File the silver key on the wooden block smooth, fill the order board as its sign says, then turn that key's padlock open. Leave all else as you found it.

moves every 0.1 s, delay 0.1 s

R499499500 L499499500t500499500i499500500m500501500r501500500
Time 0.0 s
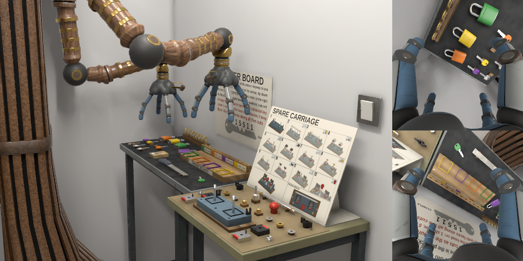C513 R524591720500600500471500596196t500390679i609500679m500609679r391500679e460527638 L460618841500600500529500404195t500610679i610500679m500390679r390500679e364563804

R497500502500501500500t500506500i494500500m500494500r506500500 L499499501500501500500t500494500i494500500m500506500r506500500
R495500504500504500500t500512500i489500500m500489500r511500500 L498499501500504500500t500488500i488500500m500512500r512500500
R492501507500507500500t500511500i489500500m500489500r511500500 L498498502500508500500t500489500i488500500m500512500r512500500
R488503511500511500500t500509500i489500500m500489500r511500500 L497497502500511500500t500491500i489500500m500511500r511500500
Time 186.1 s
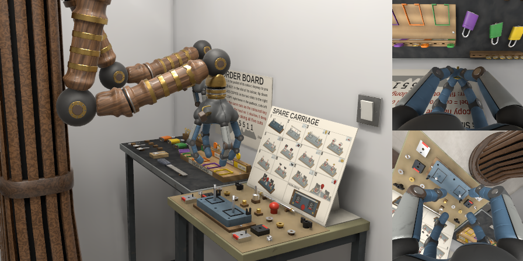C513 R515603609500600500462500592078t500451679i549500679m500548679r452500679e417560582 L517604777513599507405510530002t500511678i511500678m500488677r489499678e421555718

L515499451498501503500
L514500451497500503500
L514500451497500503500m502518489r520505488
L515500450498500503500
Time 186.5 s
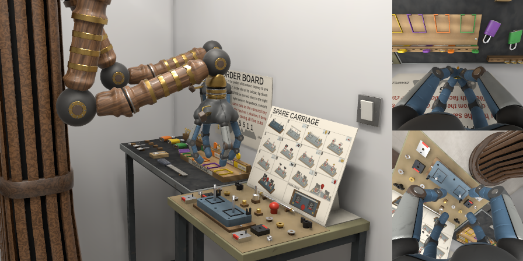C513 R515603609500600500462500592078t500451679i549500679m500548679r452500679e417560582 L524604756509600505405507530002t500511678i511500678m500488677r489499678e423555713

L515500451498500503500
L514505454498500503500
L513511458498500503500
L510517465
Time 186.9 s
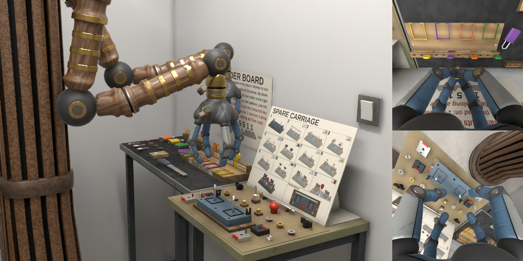C513 R515603609500600500462500592078t500451679i549500679m500548679r452500679e417560582 L531607732503600502405502530002t500511678i511500678m500488677r489499678e429554709

L508520472499501501500
L505518481
L502513488499500500500
L500506495
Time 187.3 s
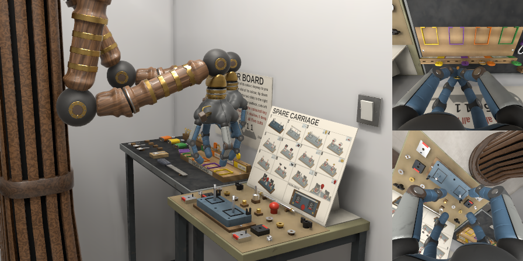C513 R515603609500600500462500592078t500451679i549500679m500548679r452500679e417560582 L534614724501600502405501530002t500511678i511500678m500488677r489499678e430553707

hold
Lt500486491r520506487
hold
hold
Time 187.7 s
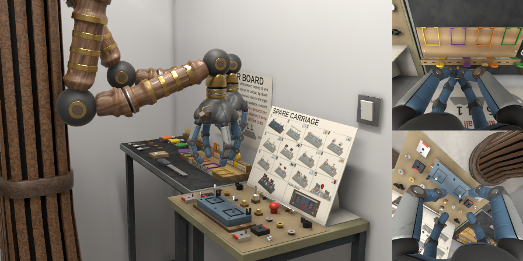C513 R515603609500600500462500592078t500451679i549500679m500548679r452500679e417560582 L534615723502600501405501530002t500511678i511500678m500488677r489499678e430553706

hold
hold
L498500501
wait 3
L499507501500500499500
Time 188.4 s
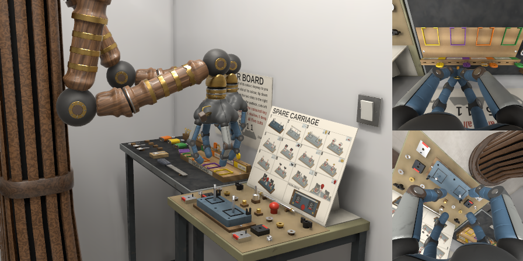C513 R515603609500600500462500592078t500451679i549500679m500548679r452500679e417560582 L534615723502600501405501530002t500511678i511500678m500488677r489499678e430553707

L498515501
L497518501500500499500
L497516501500500498500
L498512500m503517490r520507487
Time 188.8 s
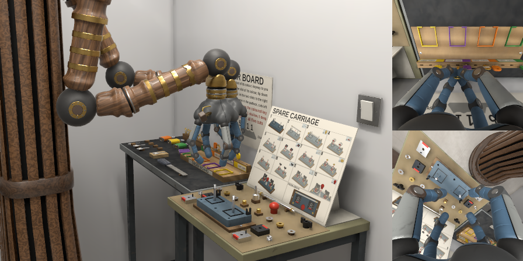C513 R515603609500600500462500592078t500451679i549500679m500548679r452500679e417560582 L534622724503600501405502530002t500511678i511500678m500488677r489499678e429554706

L499506500
L499502500
hold
hold
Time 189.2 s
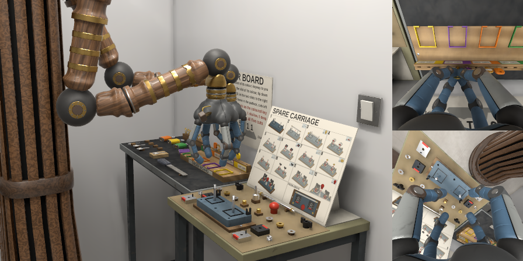C513 R515603609500600500462500592078t500451679i549500679m500548679r452500679e417560582 L534625724504600501405503530002t500511678i511501678m500489678r489500678e428554706

hold
L499502500
L499505500
L498509500
L498511500
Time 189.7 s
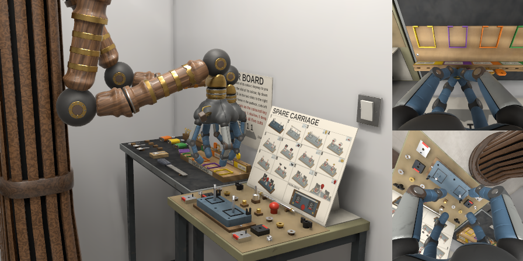C513 R515603609500600500462500592078t500451679i549500679m500548679r452500679e417560582 L534627723504600501405503530002t500511678i511501678m500489678r489500678e428554706

L498510500
L499506501t500489493i485499491m503513492r515504490
L499502501t500496498i495500497m501504498r505502497
Lt500501500i501500500m500499500r499500500
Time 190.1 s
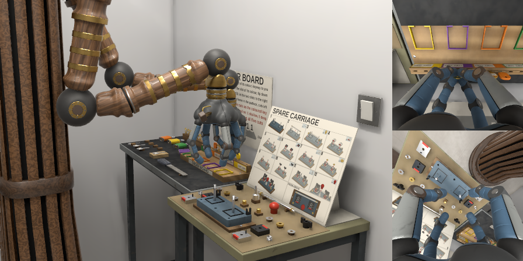C513 R515603609500600500462500592078t500451679i549500679m500548679r452500679e417560582 L534630724504600501405503530003t500511678i511501678m500488678r488499678e428554706

Lt500501500i501500500m500499500r499500500
L498500500t500502500i502500500m500498500r499501500
Lt500502499i502500499m500498499r498501499
Lt500505499i505500499m500495499r494501499
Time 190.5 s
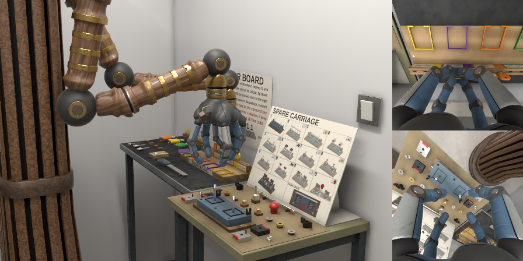C513 R515603609500600500462500592078t500451679i549500679m500548679r452500679e417560582 L534630724504600501405503530009t500514679i514501678m499486678r486499679e428554706

Lt500506500i505499500m501493500r493501500
Li505499501m501495501
Lt500502501r498500501
Lm500500501
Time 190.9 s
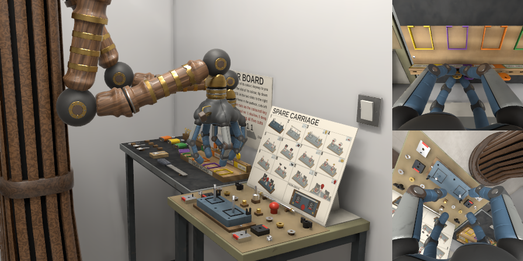C513 R515603609500600500462500592078t500451679i549500679m500548679r452500679e417560582 L534630724504600501405503530020t500520679i519500678m500480679r480500679e428554706

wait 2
L499495500
L499490501
L497487505
L495485512
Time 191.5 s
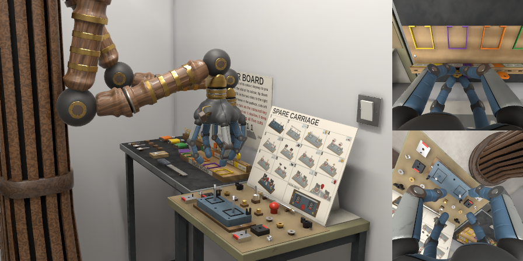C513 R515603609500600500462500592078t500451679i549500679m500548679r452500679e417560582 L534628724504600501405503530019t500520679i519500678m500480679r480500679e428554706

L492487522500500499500
L488490532501500498500t500502500i503500500m500498500r498500500
L485494540501500498500
L483498545501500498500
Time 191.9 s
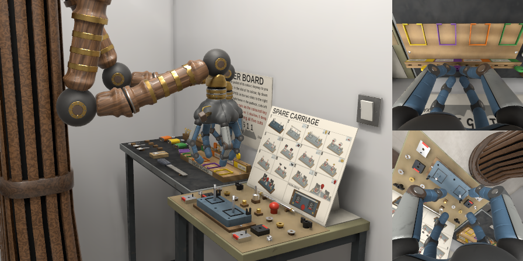C513 R515603609500600500462500592078t500451679i549500679m500548679r452500679e417560582 L531623733506600502405505530020t500520679i520500678m500480679r480500679e425555708

L483500548502500498500
L483500548502500498500
L483499548502500498500
L483499548502500497500
